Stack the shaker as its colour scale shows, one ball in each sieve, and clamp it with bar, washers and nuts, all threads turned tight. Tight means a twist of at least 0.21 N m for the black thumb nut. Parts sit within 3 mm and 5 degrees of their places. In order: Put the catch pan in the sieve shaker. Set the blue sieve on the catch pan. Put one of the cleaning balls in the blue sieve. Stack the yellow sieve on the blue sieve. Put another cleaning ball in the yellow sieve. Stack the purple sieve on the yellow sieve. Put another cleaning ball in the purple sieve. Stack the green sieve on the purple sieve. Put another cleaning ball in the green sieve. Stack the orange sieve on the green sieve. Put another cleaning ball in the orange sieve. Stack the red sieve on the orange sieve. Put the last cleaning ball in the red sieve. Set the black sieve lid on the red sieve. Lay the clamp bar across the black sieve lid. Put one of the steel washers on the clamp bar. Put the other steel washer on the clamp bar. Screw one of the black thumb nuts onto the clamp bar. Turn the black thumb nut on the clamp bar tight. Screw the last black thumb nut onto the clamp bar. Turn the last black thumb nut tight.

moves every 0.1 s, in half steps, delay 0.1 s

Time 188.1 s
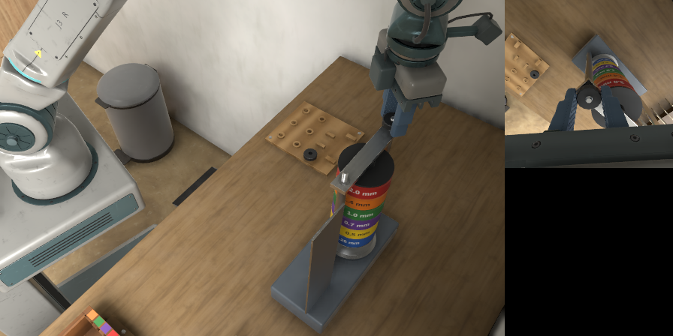C553 R541632370500600500499500400029e457570395

R498500501498606501500
R498500501498606501500
R498500501500606500500
R500500503500606500500
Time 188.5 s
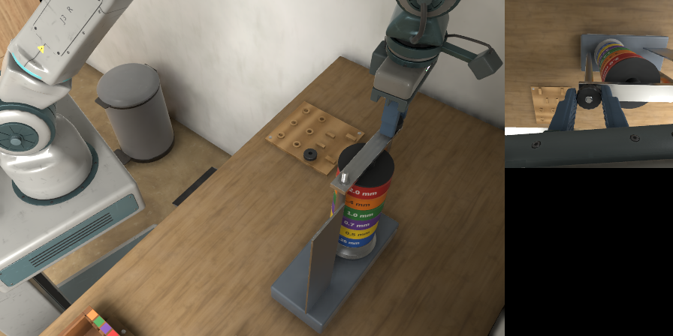C553 R541632369500600500430500429029e459572400

R500500503500606500500
R500500503498606501500
R500500503498606501500e510516525
R500500503500606500500
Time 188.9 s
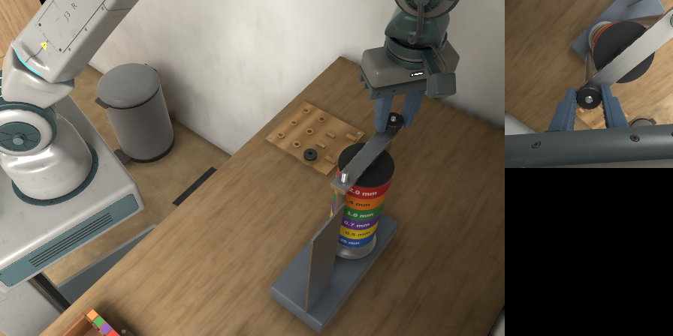C553 R541632369500600500400500498029e460574404

R500500503500606500500
R501500504500606500500
R501502504500606500500
R502502503500608500500
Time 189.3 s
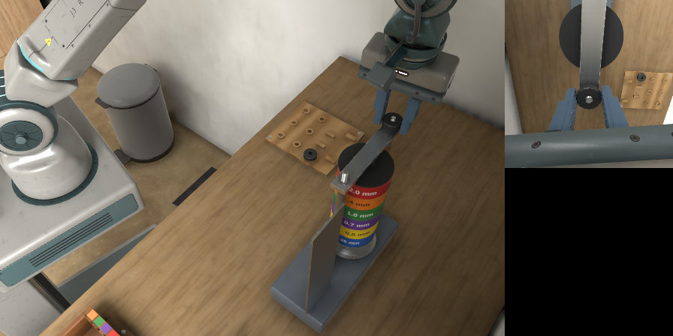C553 R541632369500600500427500568029e462577407

R502502503500608500500e511522521
R502502503497606500500
R502502503497606500500
R502502503499598498500
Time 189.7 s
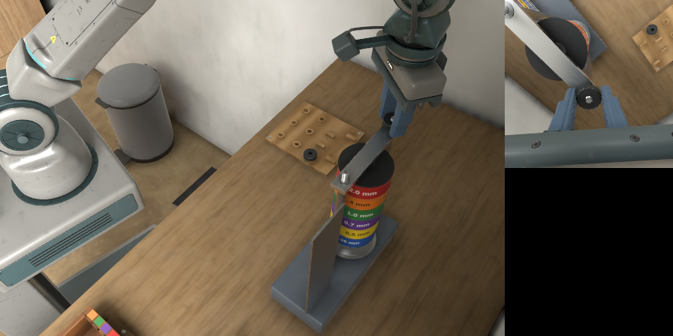C553 R541632369500600500496500600029e464581411

R501502502500564500500
hold
hold
hold
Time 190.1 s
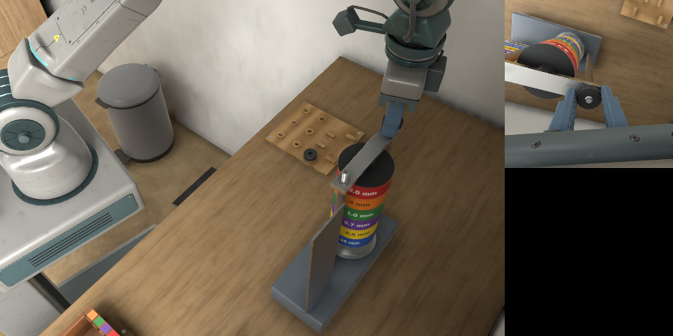C553 R541632369500600500533500594029e465582412

R501502502500500500517
hold
hold
hold
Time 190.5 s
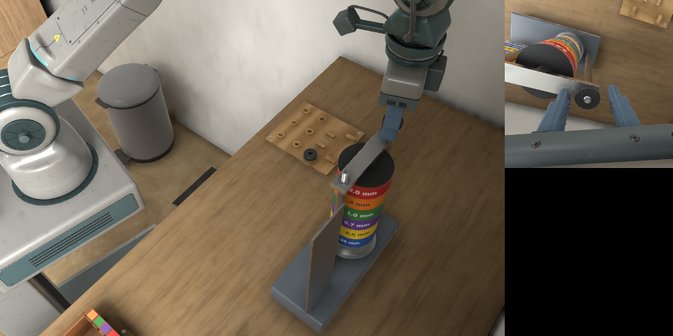C553 R541633370500600500533500594046e465582412

R500500500500476500500
R500500500500434500500
R500498500500404500500
R500498497500396500500e493486488
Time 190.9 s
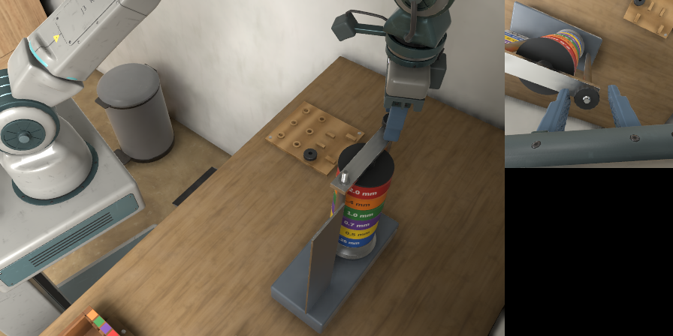C553 R541633370500600500503500600046e464580411

R500500500500394500500
R500500500500394500500
R500498500500394500500
R499498498501394502500
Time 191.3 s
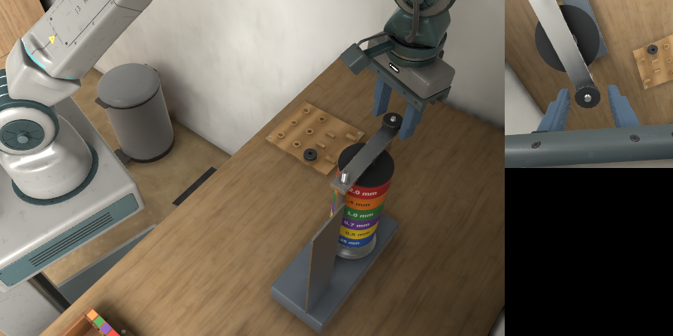C553 R541633370500600500433500574046e462577407

R500500500501394502500
R500500500500394500500e492490483
R500498500502394499500
R500500500500394500500
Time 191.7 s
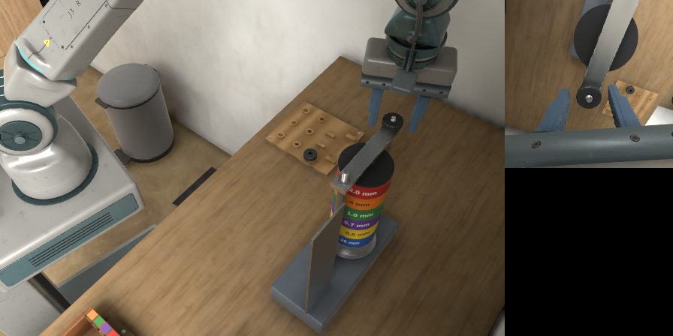C553 R541633370500600500400500507046e460574403

R502498499500394500500
R498500501501392502500
R500500500501394502500
R500500500500394500500
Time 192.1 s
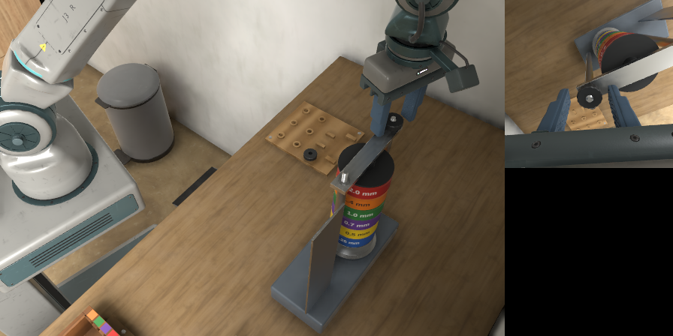C553 R541633370500600500424500435046e458572399

R500500500500394500500e495492486
R500498500500394500500
R500498500500394500500
R500500500500394500500
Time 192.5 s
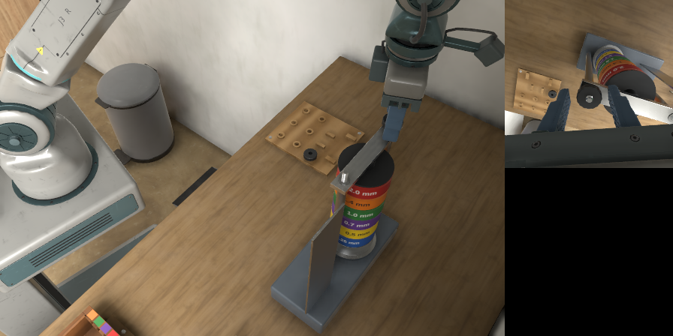C553 R541633370500600500491500400046e457570395

R500500500500394500500
R500500500500394500500
R500500500500394500500
R500500500501394502500
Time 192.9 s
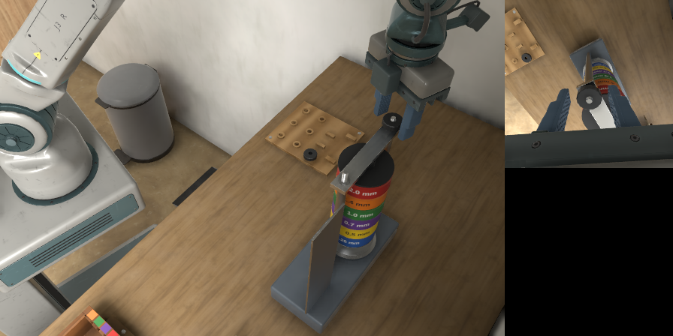C553 R541633370501600500563500422046e456568391

R500500500500394503500
R499500498500394500500
R500498500500416500500
R500498500500458500500
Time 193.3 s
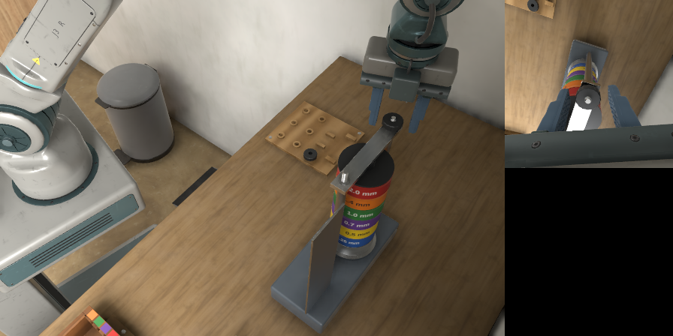C553 R541633370500600500599500487046e455568387

R500500500500488500500
hold
R498498501500500500472
hold
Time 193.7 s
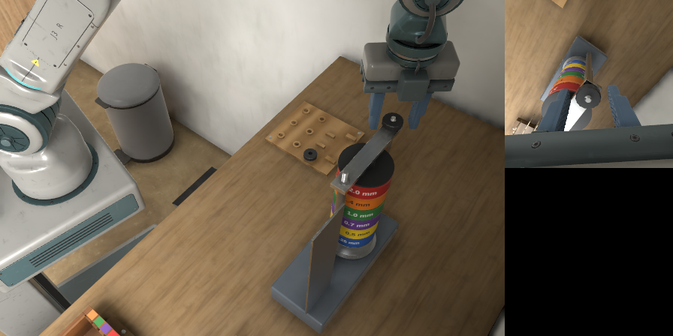C553 R541632370500600500600500498046e455568386

hold
hold
R500502500500526500500e501500512
R500502500499568498500
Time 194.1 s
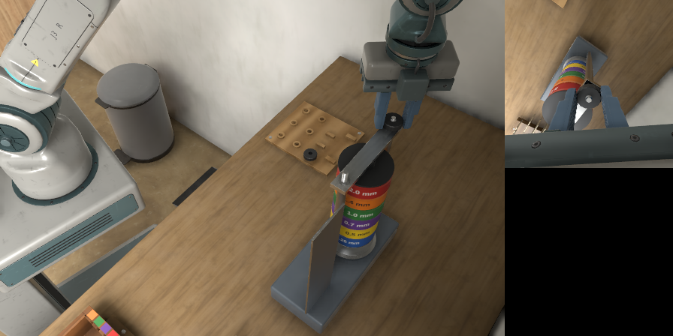C553 R541632370500600500600500497029e455568387

R500502500499598498500
R500502500500608500500
R500502500500610500500
R500502500499612498500
